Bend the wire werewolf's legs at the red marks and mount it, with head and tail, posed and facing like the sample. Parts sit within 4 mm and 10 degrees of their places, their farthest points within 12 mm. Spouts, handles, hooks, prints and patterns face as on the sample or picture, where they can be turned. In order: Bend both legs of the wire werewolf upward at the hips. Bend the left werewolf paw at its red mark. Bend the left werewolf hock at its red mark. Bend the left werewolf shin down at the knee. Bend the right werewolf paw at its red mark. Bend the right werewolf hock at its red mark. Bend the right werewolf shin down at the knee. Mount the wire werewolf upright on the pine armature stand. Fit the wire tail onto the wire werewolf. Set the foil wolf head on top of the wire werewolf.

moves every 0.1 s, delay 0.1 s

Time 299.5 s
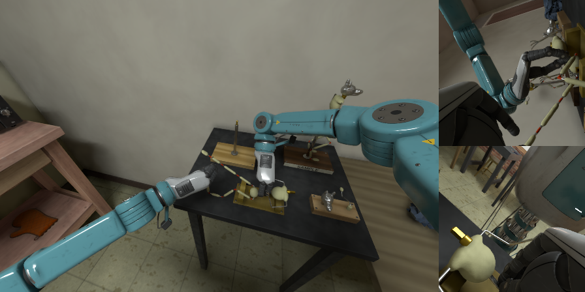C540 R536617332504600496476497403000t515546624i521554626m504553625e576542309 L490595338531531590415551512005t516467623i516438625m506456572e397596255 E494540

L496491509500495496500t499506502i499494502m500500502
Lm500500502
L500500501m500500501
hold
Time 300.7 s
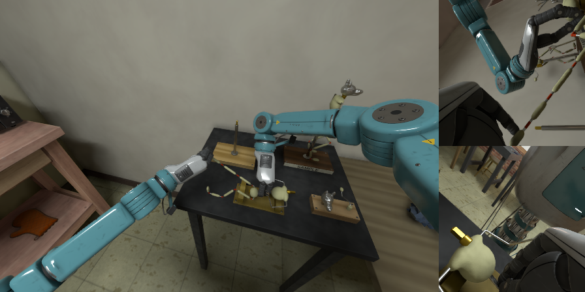C540 R536617332504600496476497403000t515546624i521554626m504553625e576542309 L487590349524524594416553507009t515471625i515436625m507456574e403599257 E494540

L500500500503503511500t501492498i501507498m500500498
L500500500502502508500t500496500i500504500m500500501
L500500501501502507500i500502501m500500501
L501500501502503509500t500502500i500498500
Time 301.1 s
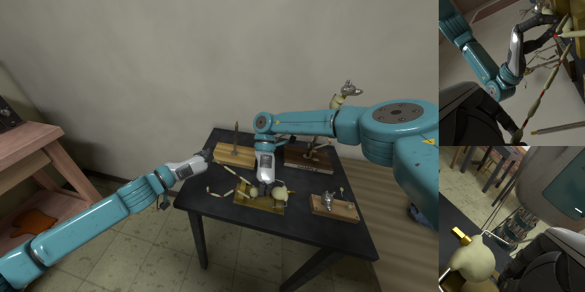C540 R536617332504600496476497403000t515546624i521554626m504553625e576542309 L487590349523524594409538513001t516465624i516440625m507456573e397591262 E494540

L500500501503503513500t500498499i500502499m500500499
L500499501503504516500t500494497i501506497m500500497
L500498501503505517500i501506498
L501498501504504518500t499493498i501506498m500500497
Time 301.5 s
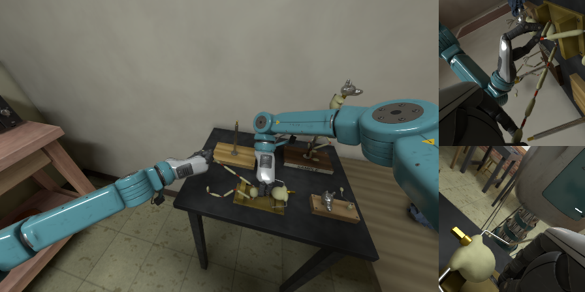C540 R536617332504600496476497403000t515546624i521554626m504553625e576542309 L487590349523524594404521518002t516465624i516441625m507456573e393580269 E494540

L501498501504503518500m500500497
L502497501503503518500i501507498m500500497
L502497501503502519500t495494498m500500497
L502498500503502520500t496494498m500500497
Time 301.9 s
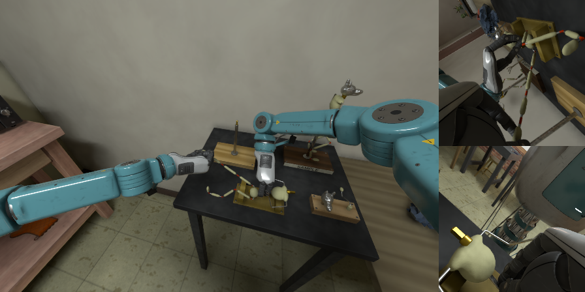C540 R536617332504600496477497403000t515546624i521554626m504553625e576542309 L488589349522524595403494524001t520464623i516440625m507456569e391564277 E494540

L503498500503502519500
L503498500503501519500t494493498i501509497m500500497
L504499500502499520500
L505499500502499520500m500500497
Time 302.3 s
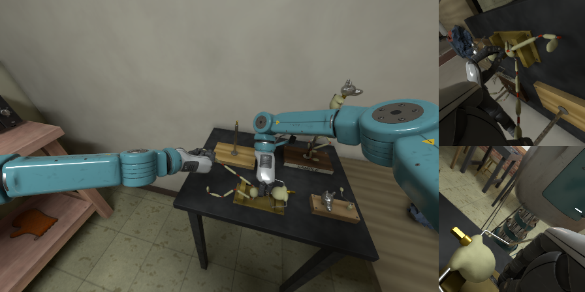C540 R536617332504600496477497403000t515546624i521554626m504553625e576542309 L488588349518525595408470525001t523464623i516440625m507456567e395548283 E494540

L505500500503499520500
L505500499503499520500
L506500499503499519500m500499499
L506501499503499519500
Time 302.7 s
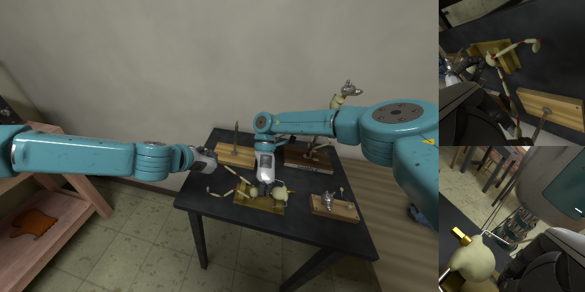C540 R536617332504600496476497403000t515546624i521554626m504553625e576542309 L490587349508524597422441521001t524464624i516440625m507456563e404535289 E494540

L506501499503499520500
L506502499503499520500e535477508
L506502500503499519500e534480506
L506503500503499519500e530492506
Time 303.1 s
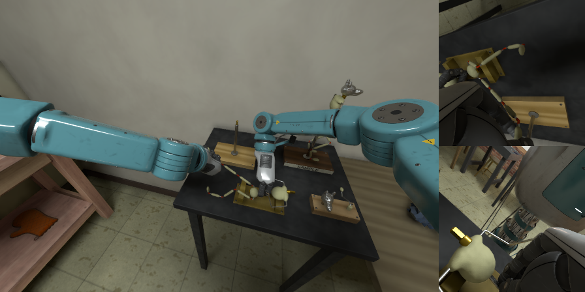C540 R536617332504600496477497403000t515546624i521554626m504553625e576542309 L492586348501520598441421516002t524465624i516440625m507455563e417525293 E494540

L507503499503499519500e529498506
L506503499503499519500e531498505
L506503499504499519500e529500504
L506504499504499518500e527506504
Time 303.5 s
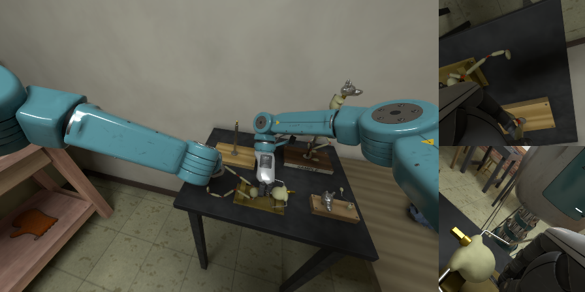C540 R536618332504600496476497403000t515546624i521554626m504553625e576543309 L494587348495514599465407511002t523465624i516441624m507455563e429523295 E494540

L505504499503499516500e525506503
L504503499502499510500e518505502
hold
hold
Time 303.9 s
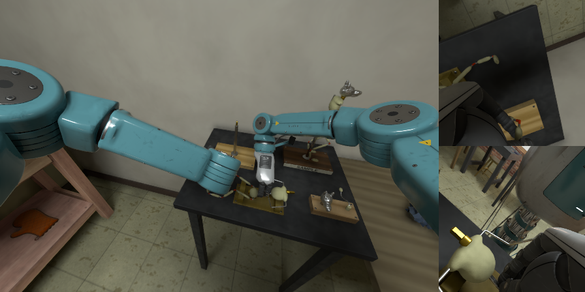C540 R536618332504600496477497403000t515546624i521554626m504553625e575543309 L495588348491507599486401506003t523466624i516441624m507455563e438525296 E494540

L501502500499500500500
hold
hold
L502502501500500502500
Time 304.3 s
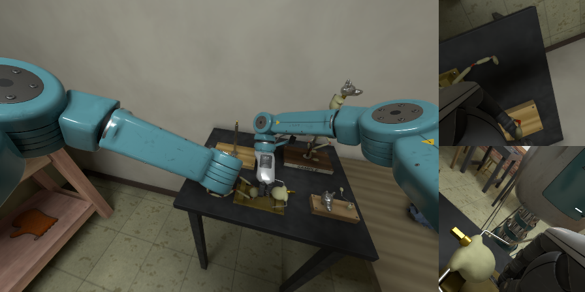C540 R536618332504600496476497403000t515546624i521554626m504553625e576542309 L495588348491507599486401506003t523466624i516441624m507455563e438525296 E494540

L502502501501500504500
L502502500501500504500
L502502500500500503500t494491497i501507498e503505501
L501502500500500495500t494495498i501503499m500500502e492509502
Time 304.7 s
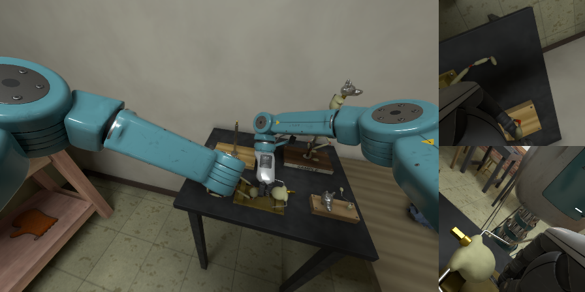C540 R536618332504600496476497403000t515546624i521554626m504553625e576542309 L495588348490506599490401505003t523466624i516441624m507455563e440525296 E494540

L500502501501499486500t493503500i500497500m499501504
L499501500501499481500t492508501i499492501m499501509
L499500500501499480500t493507500i499491501m500501506
L499500501501498480500t494507500i499491501m500500503
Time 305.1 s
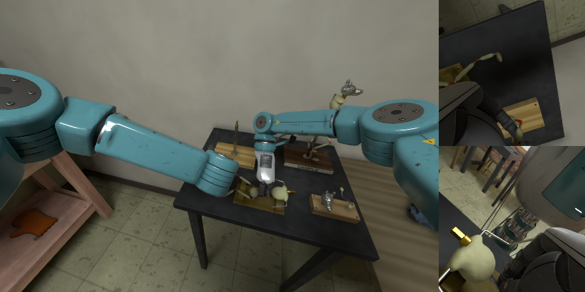C540 R536617332504600496477497403000t515546624i521554626m504553625e576542309 L495588347490506599475403504006t520468624i516439624m506456567e434528296 E494540

L498500501501498480500i500494501m500500502
L498500501502499481500t500501500m500500502
L498499501502499482500t501496500i500501500m500500504
L499499501501499483500t501496500i500504499m500500502
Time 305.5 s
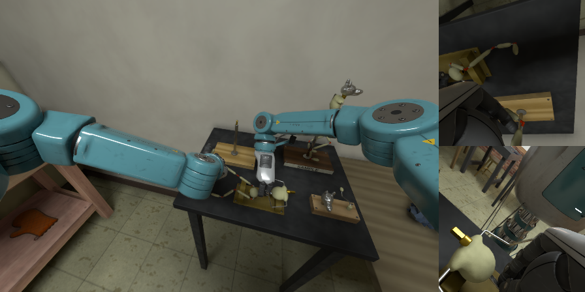C540 R536617332504600496476497403000t515546624i521554626m504553625e576542309 L494588347490508599451413502016t514475624i515431626m506457571e424534296 E494540

L501501500501499484500t501493499i501508498m500500499
L501501501502499486500t500501500i500502500m500500501
L501501499502499487500t500498500i500502500m500500501
L501503492501500491500t500501501i499499501
